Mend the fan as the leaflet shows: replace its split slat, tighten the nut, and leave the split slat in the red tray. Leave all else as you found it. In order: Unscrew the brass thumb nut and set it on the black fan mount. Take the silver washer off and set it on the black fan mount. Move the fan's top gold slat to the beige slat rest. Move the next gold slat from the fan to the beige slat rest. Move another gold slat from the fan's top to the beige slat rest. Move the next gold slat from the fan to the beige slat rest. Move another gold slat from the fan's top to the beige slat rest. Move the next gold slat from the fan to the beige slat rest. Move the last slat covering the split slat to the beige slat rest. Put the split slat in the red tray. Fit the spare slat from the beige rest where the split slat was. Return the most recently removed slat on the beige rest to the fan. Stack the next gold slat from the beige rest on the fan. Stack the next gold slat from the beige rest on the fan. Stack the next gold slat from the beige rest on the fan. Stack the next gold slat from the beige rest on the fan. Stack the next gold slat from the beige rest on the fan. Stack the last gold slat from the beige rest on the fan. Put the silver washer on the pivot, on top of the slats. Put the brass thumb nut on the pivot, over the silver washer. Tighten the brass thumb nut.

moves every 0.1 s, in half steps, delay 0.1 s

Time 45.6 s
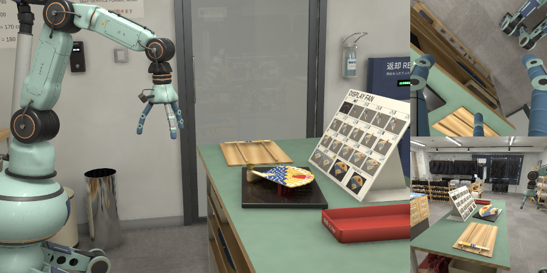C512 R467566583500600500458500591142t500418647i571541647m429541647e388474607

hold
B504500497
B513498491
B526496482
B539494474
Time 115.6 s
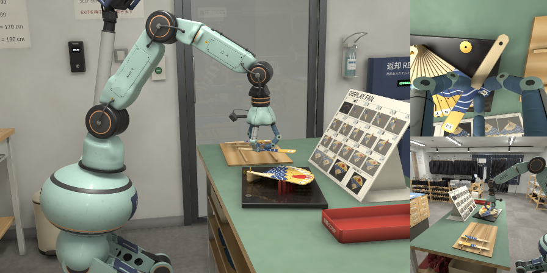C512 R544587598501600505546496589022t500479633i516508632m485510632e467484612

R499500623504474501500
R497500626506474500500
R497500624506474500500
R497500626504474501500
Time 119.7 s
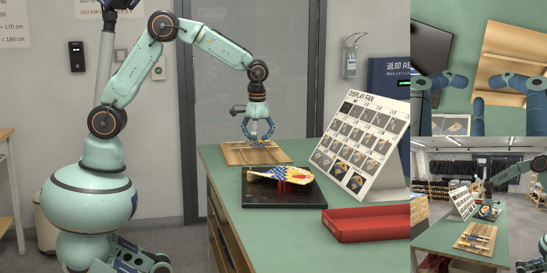C512 R545586615500600507529493595035t500474632i522512632m478513632e467484616

R504502378494522500500
R504500378494522500500
R505500375496522499500
R504500373496524499500
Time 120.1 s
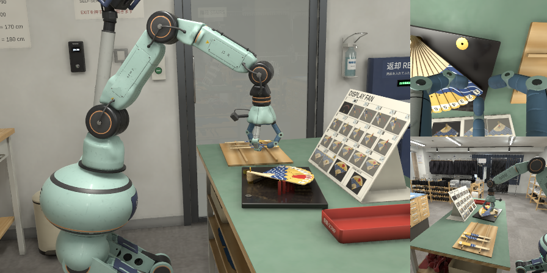C512 R545587591500600505543496590035t500474632i522512632m478513632e469485610

R505500375494524500500
R505502380494522502500
R503516389494520502500
R503528406496516499500
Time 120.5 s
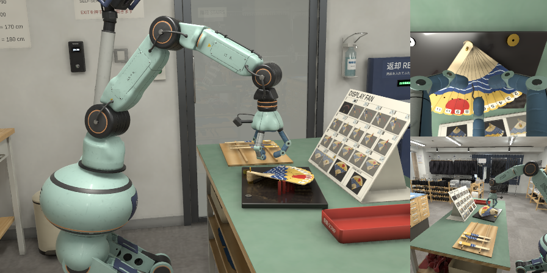C512 R546587564500600502558498581035t500474632i522512632m478513632e473490599

R504536444496510499500
R502538476
R501524496
hold
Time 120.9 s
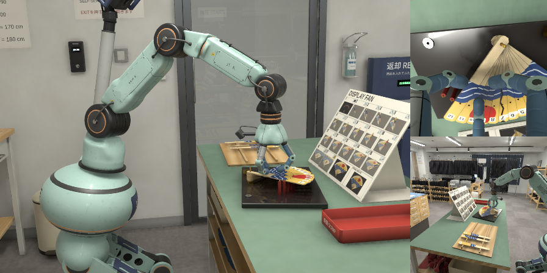C512 R547595553500600500563500578035t500474632i522512632m478513632e477496593

R501500502
hold
hold
hold
R500506500
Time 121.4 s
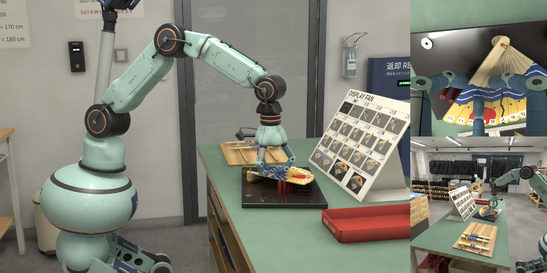C512 R547595553500600500563500578035t500474632i522512632m478513632e477496593

R500514500
R500516500
R500512500
hold
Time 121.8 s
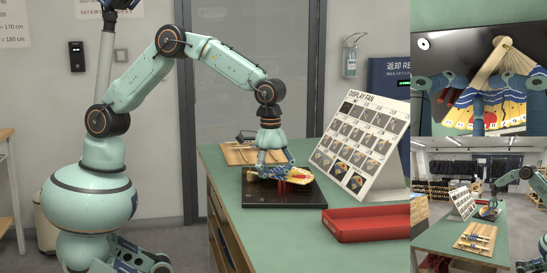C512 R547597553500600500563500578035t500474632i522512632m478513632e478497592

Rm500500501
Ri501501501
hold
Rt500505500i497499501m504498501
hold
Ri496498500m504498500
R500504500t500503500i496498500m504497500
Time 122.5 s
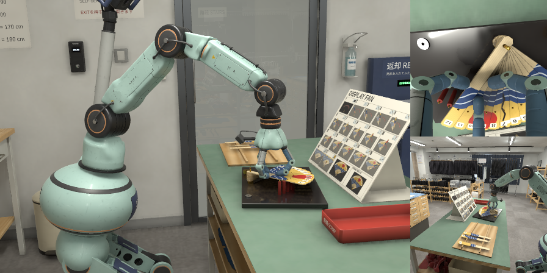C512 R547597553500600500563500578029t500478632i520511632m481511632e478497592

Rt500503500i496498500
Rt500499500i499500500m501499500
Rt500501498i498498498m502498498
hold
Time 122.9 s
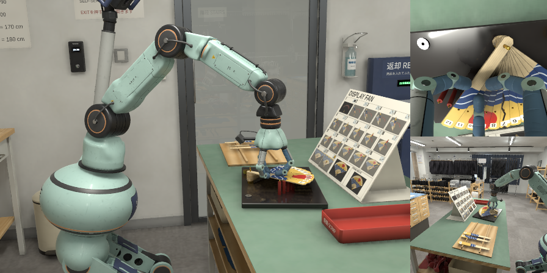C512 R547597553500600500563500578024t500479633i517510632m483510632e478497592

Rt500503499i497498498m503498498
Ri497498499
hold
hold
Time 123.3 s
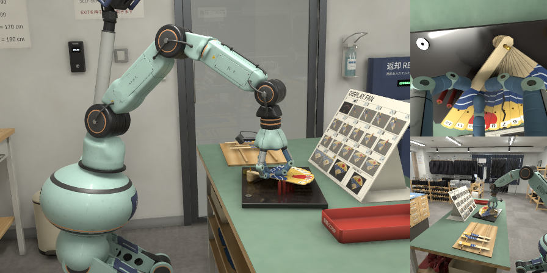C512 R547598553500600500563500578023t500479632i516510631m484510631e478497592

R500496500
R500488500
R500480500
R498474501
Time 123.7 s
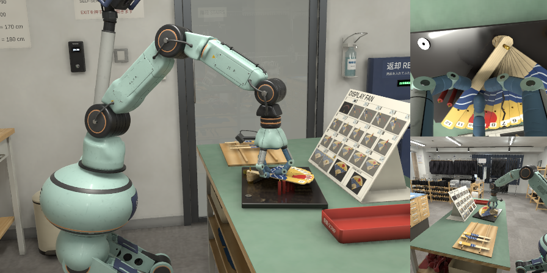C512 R547596553500600500563500578022t500479632i515510631m485510631e478497592

R500476500
R500478500
R500488500
hold
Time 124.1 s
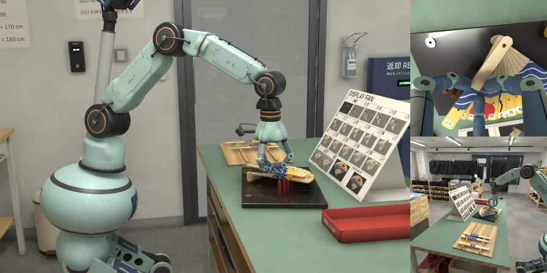C512 R547591553500600500563500578021t500479632i515509631m485510631e476495593

hold
R500498500
R499492504
R499482522502496499500
R499476547502490499500
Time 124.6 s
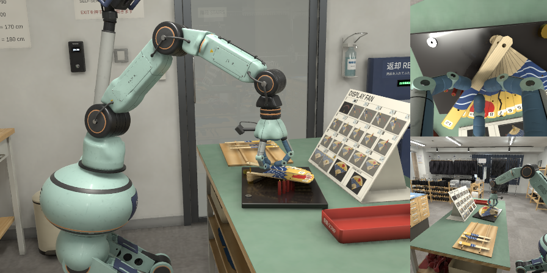C512 R547590554500600500563500578021t500479632i515509631m485510631e476495593

R497482582502484499500
R496494609504478499500
R497498624504474499500
R496500628504474499500
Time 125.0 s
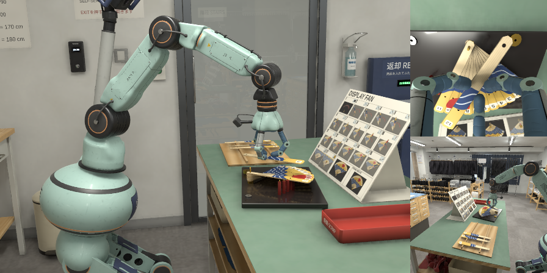C512 R546587574501600502551498586021t500479632i515509631m485510631e471488604

R496500627506474498500
R496500628506474498500
R496500628506474498500
R497500626506474498500
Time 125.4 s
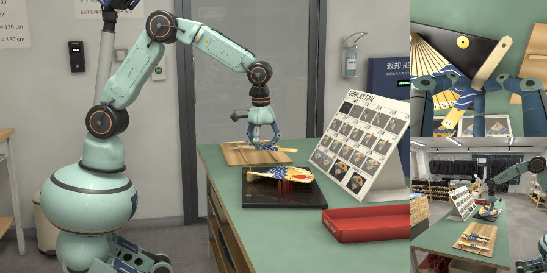C512 R545587602502600504533495594021t500479632i515509631m485510631e467484614

R497498626504474501500
R496500627504474501500
R496500628506474500500
R497502624506474500500
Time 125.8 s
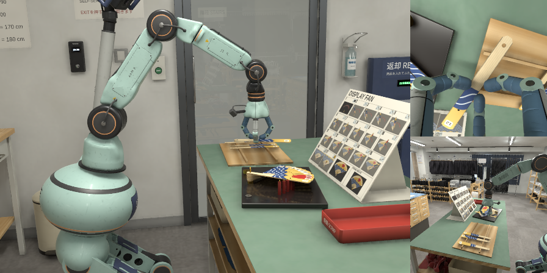C512 R545587627501600507516493598021t500479632i515509631m485510631e466483620

R497506626506474500500
R498514621506476500500
R496538599504480501500
R498562573504486501500
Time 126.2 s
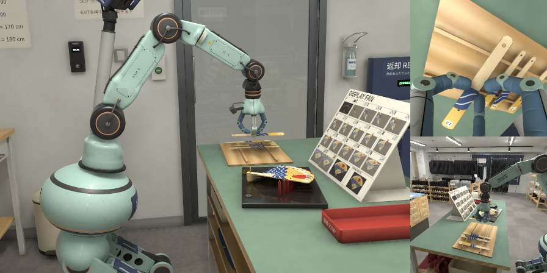C512 R544588654500599510497490599021t500479632i515509631m485510631e468486628

R501568540504492499500
R501560515
R499542503
R500528500
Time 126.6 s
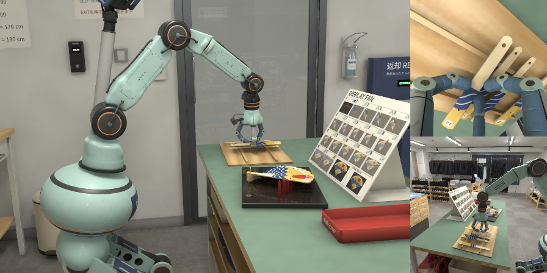C512 R543601664499599512490488599021t500479632i515509631m485510631e475492633

R502514499500500500500
hold
hold
Rt500502499m501498500
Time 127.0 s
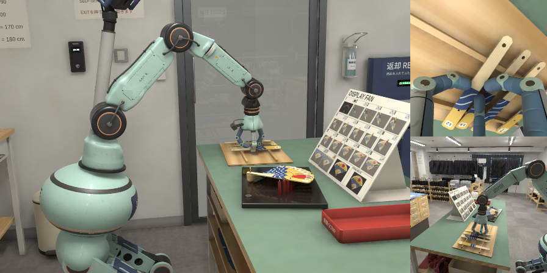C512 R543605664499599512490488599021t500479632i515509631m485510631e476493633

Rt500501499i501500500m499499500
Rt500497500i505502501m495501501
Rt500495500i507503501m493502501
Rm493503502
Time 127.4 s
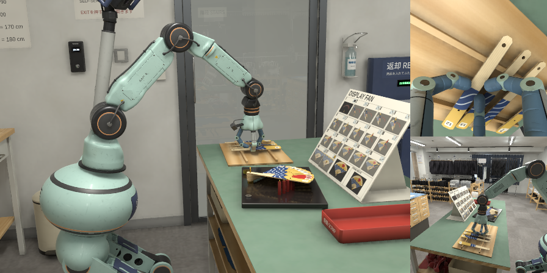C512 R543605664499599512490488599023t500479632i516510631m485510631e476493633

Ri504502501m496502501
hold
hold
R500498500
R500492500
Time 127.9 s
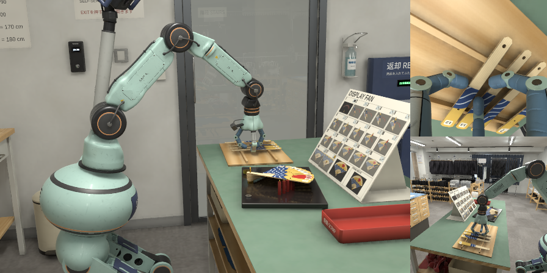C512 R543605664499599512490488599035t500474632i522513633m478513633e476493633

R499480498
R499454490500502500500
R500432475500504500500
R502432444498510501500
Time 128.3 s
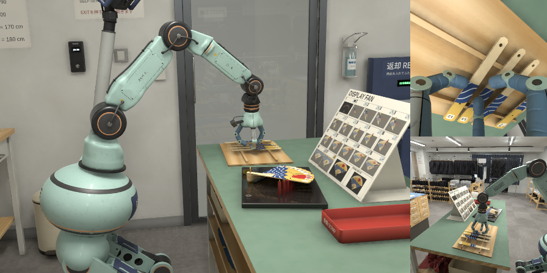C512 R543600663499599512491488599035t500474632i522513633m478513633e474491632

R504444416496514501500
R505464392496518501500
R505480382496520499500
R505492375496520499500
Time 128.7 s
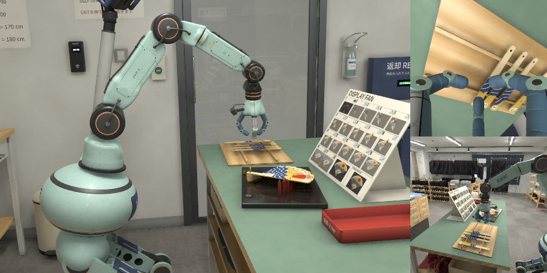C512 R544587643500599510502490599035t500474632i522513633m478513633e467484623

R504496373494522502500
R504500373494522502500
R506502373494522500500
R507502368494522500500
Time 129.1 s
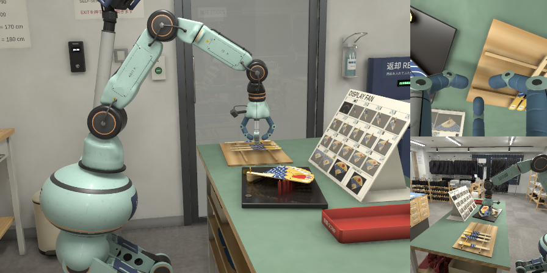C512 R545587615501600507519492598035t500474632i522513633m478513633e467484615

R505500369494522502500
R506500371494522502500
R507500375494522502500
R506500373494522502500
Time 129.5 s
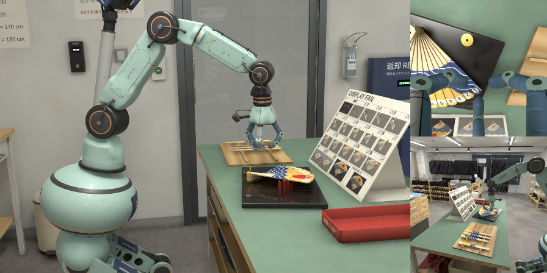C512 R546587590501600505533495594035t500474632i522513633m478513633e470486608

R505504375494520502500
R505516386494518502500
R505530405496516499500
R505540441497512499500
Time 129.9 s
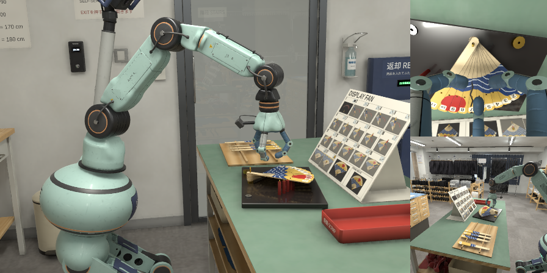C512 R548589561500600501548499588035t500474632i522513633m478513633e476494595

R503540478
R501526496
R500508500498500501500
hold
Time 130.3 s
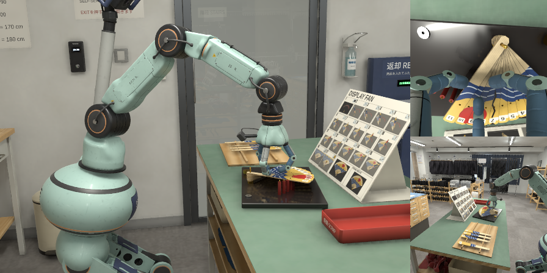C512 R548595555500600501552499586035t500474632i522513633m478513633e478497593

hold
R501508502
R501516502
R500516500
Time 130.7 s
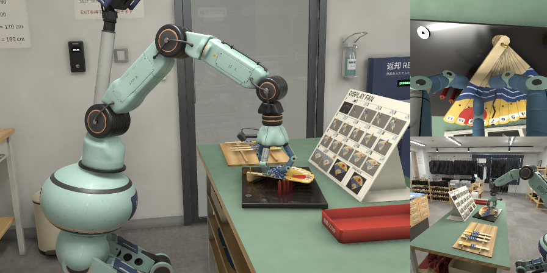C512 R548597556500600500552500586035t500474632i522513633m478513633e479497593

R500510500
hold
hold
Rt500506500i496498500m504498500
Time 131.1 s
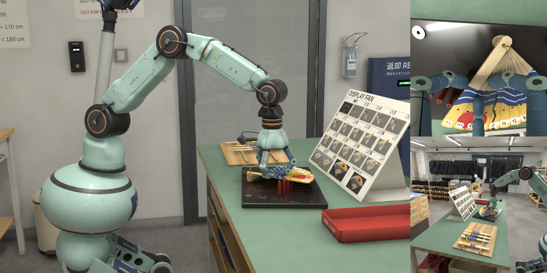C512 R548598556500600500552500586035t500474632i522512632m478512632e479498593

hold
Rm504498500
Rt500503501i496498501m504498501
R500504500t500498500i499499500m501499500
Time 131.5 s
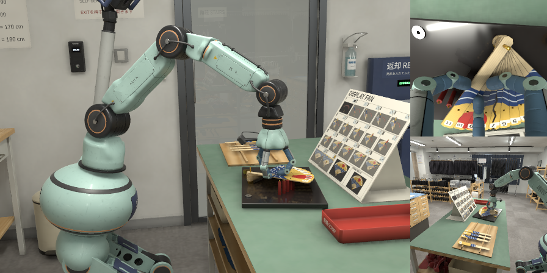C512 R548598556500600500552500586026t500479633i518511632m482511632e479498593

Rt500500499i498499499m502498499
Rt500501498i498499498m502498498
Rt500503499i497498499m503498499
hold
hold
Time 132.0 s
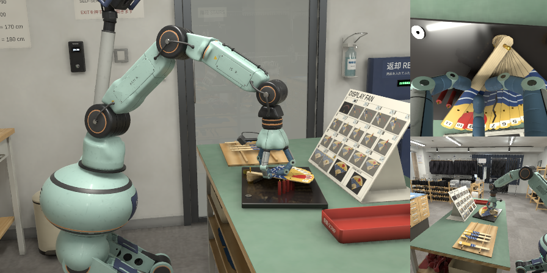C512 R548598556500600500552500586023t500479632i516510632m484510632e479498593

hold
R498496501
R498486501
R499478498
R500474500
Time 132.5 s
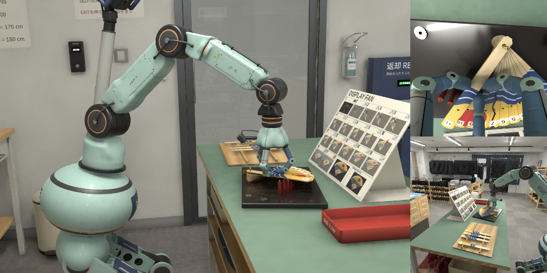C512 R548596556500600500552500586022t500479632i515509632m484510632e478497593

R500474500
R500478500
R500486500
R500496500
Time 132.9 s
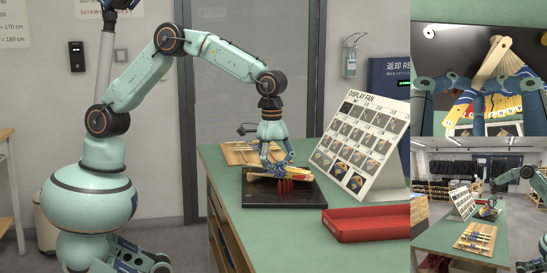C512 R548591556500600500552500586022t500479632i515509632m485510632e477495594

hold
hold
R500498500
R499492504
R500482523500496500500
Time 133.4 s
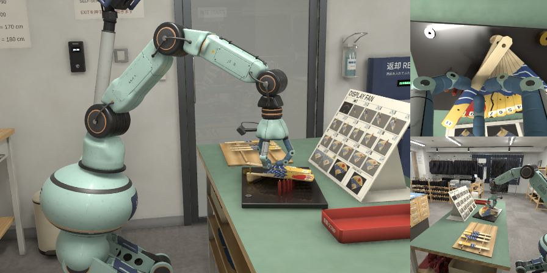C512 R548591556500600500552500586022t500479632i515509632m485510632e477495594

R498476549502490499500
R496482584504484499500
R495494614504480499500
R496500627504476499500
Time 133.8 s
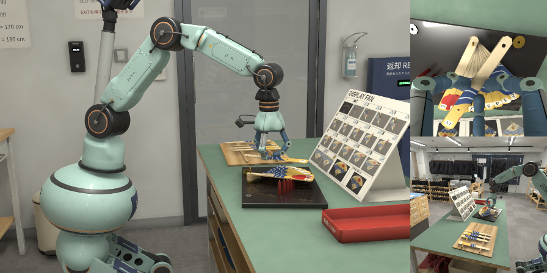C512 R547587569501600502544498590022t500479632i515509632m485510632e474491599

R495500631506476498500
R495498631506476498500
R494500629506476498500
R494500629506476500500
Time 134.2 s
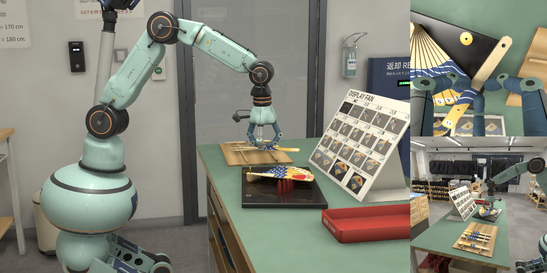C512 R546587602502600505524495597022t500479632i515509632m485510632e468485612

R495500631506476500500
R495500631506476500500
R496500628506476500500
R497502630506476500500
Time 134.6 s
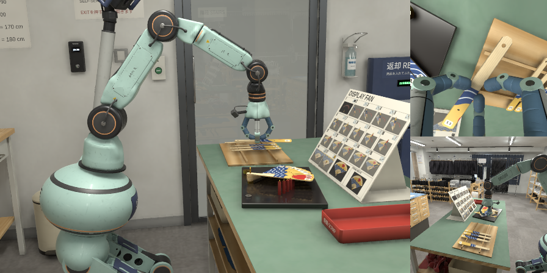C512 R545587627501600508509492599022t500479632i515509632m485510632e467484619

R497510624506476500500
R496538603506480500500
R497564577504486501500
R499570547
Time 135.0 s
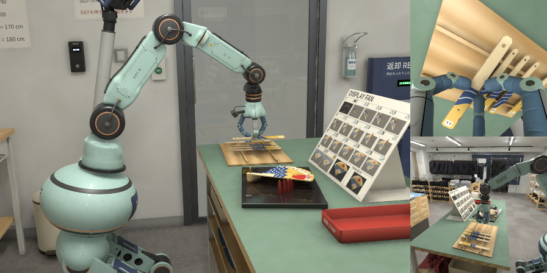C512 R544594654499599511491489599022t500479632i515509632m485510632e471488628

R502562518502498499500
R501544502
R499528498
hold
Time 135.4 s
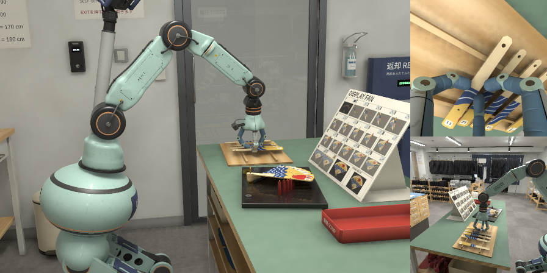C512 R544605656499599512490488599022t500479632i515509632m485510632e476492630

R500504500
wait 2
Rt500503499i498498499m502498499
Rt500501499i500500499m500499499
Rt500498500i504502501m496501501
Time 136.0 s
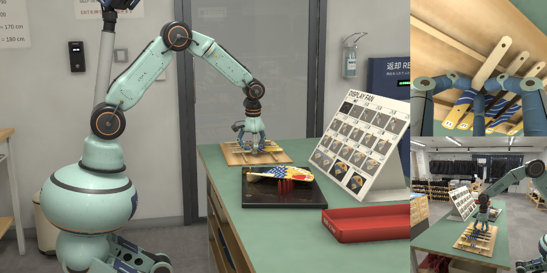C512 R544605656499599512490488599022t500479632i515509632m485510631e476492630

Rt500496500i507503501m494503501
Rt500495500i507503501m493503501
hold
Rt500499500
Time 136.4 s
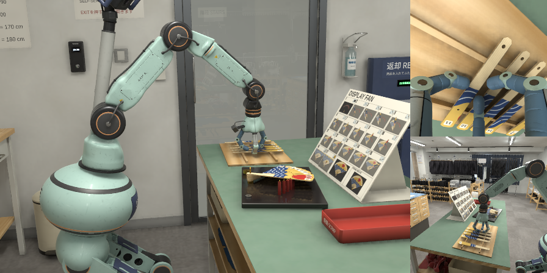C512 R544605656499599512490488599033t500475632i521512632m479512632e476492630

hold
R500498500
R500490500
R501478497
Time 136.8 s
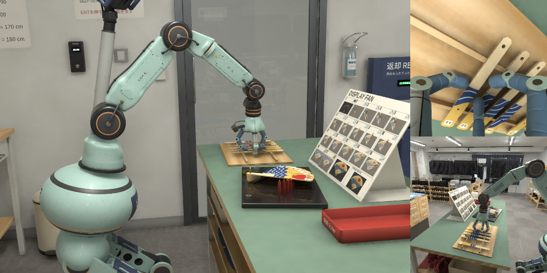C512 R544604656499599512490488599035t500475632i522513633m478513632e475492630

R500454487
R501432472500504500500
R503432442498508501500
R502446410496512501500
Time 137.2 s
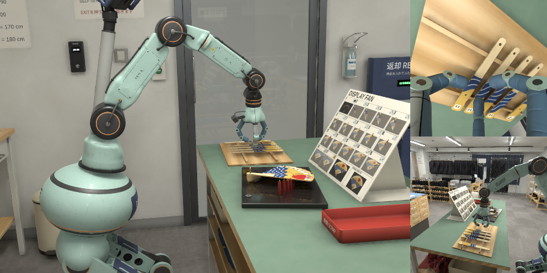C512 R544592649500599512493488599035t500475632i522513633m478513632e470487626

R503466389496516501500
R506482377494518500500
R508494372494520500500
R508498370494520500500
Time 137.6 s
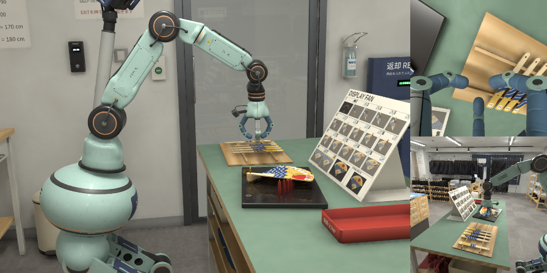C512 R546587623501600509507491599035t500475632i522513633m478513632e467484618

R506500366494520502500
R506500366494520502500
R507502368494518500500
R508502366494520500500
